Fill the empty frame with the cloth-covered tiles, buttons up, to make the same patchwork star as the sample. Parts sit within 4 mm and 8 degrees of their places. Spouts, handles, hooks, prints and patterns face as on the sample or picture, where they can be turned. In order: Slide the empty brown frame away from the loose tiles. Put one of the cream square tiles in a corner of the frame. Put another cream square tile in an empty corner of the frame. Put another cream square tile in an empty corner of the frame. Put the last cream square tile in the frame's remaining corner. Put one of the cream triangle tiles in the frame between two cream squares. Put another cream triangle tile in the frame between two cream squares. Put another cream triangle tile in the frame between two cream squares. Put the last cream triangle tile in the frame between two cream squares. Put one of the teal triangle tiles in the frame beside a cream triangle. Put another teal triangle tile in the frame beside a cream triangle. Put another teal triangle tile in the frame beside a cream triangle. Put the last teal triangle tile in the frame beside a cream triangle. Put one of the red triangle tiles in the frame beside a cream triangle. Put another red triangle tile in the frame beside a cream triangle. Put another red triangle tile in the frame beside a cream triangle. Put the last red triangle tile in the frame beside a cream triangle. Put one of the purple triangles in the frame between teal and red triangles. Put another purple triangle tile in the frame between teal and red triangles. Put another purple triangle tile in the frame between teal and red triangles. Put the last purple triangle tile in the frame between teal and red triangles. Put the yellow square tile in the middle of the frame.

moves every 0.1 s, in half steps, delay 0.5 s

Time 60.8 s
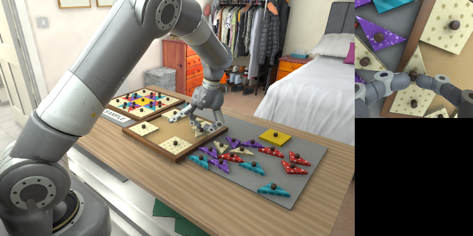C526 R521617462486599506409485540008t500482658i530618663m500513660r470612667e487507381

R503502499500496500500
R503504497500490500500
R503516499
R502530501
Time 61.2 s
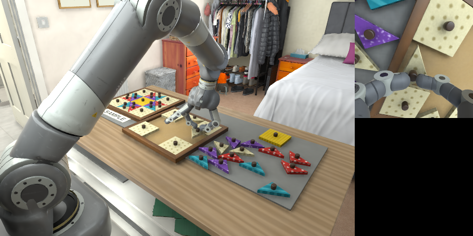C526 R520618463486599506409484537008t500482658i530618663m500513660r470612667e487507381

R500532500
R500526500
R499518497
R499512497
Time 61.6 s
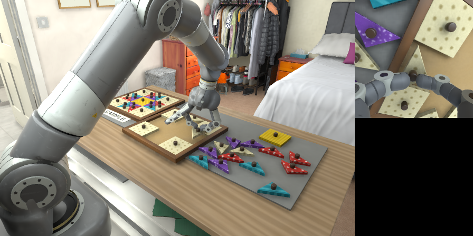C526 R521618463485599506407484534008t500482658i530618663m500513660r470612667e488508381

R501508498
R500508500
hold
hold
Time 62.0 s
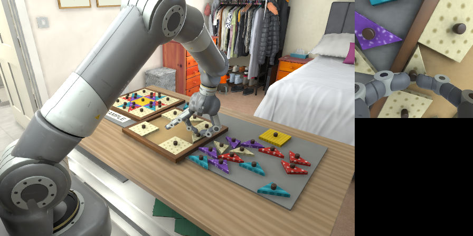C526 R521624463485599506407484533008t500482658i530618663m500513660r470612667e490510383

hold
R503502497500498500500
R503498497
R503500497500498500500
